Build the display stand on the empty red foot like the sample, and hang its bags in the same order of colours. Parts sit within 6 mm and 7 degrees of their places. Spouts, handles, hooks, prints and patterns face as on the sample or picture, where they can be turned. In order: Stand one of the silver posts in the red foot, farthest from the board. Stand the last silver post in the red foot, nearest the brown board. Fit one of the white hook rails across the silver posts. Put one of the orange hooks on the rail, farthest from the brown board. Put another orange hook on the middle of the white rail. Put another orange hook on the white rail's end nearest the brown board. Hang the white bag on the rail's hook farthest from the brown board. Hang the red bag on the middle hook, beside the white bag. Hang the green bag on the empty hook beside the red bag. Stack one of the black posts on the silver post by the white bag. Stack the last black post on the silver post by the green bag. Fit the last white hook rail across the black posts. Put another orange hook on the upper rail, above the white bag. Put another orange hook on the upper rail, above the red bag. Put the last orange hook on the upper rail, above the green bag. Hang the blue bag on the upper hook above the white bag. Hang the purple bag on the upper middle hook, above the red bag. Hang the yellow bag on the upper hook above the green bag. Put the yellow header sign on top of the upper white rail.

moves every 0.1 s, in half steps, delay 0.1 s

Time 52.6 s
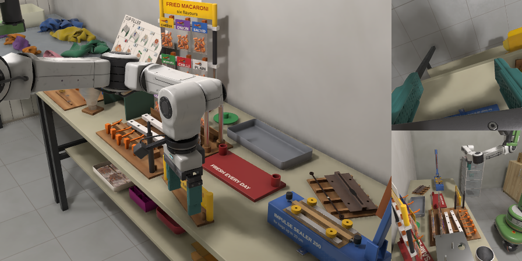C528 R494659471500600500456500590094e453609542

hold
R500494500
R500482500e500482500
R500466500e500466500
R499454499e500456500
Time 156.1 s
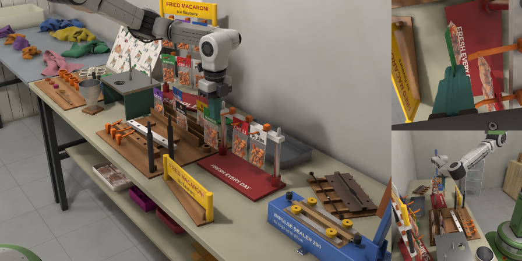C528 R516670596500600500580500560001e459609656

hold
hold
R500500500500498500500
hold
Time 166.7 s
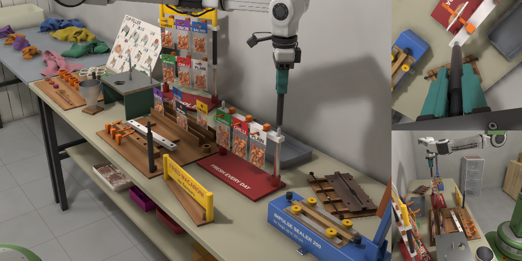C528 R562638573500600500505500600018e499580626

hold
hold
R500504500
R499512498
R499518498
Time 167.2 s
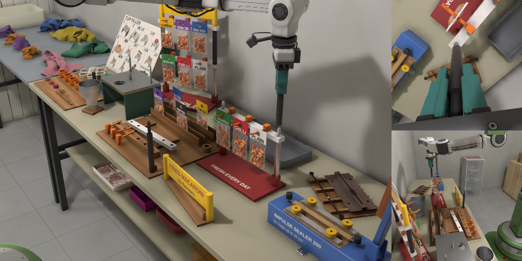C528 R562638573500600500505500600018e499581626

R500520500
R500518500
R498518499
R498526499
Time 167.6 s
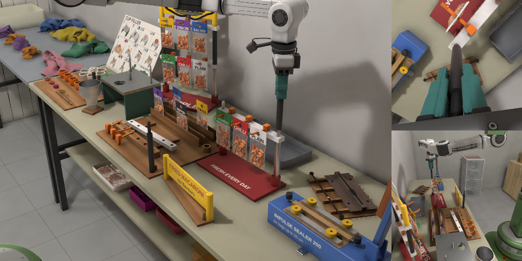C528 R562642572500600499505500600018e498583625

R500538500502500501500
R500544500
R499544502
R499538502
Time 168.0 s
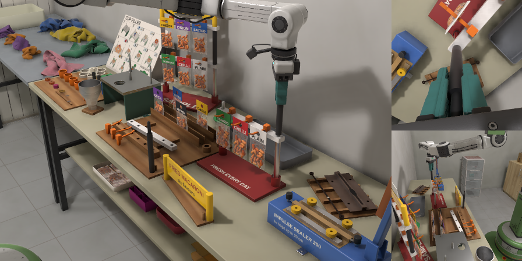C528 R562647572500600500505500600018e498585624

R498538501
hold
hold
hold
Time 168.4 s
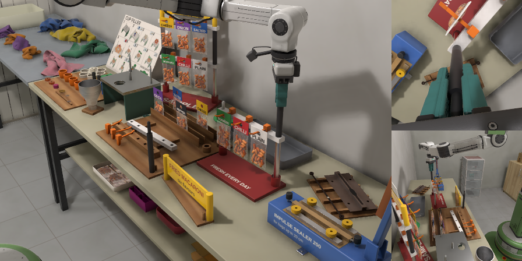C528 R562648572500600500505500600018e498586624

hold
hold
hold
hold
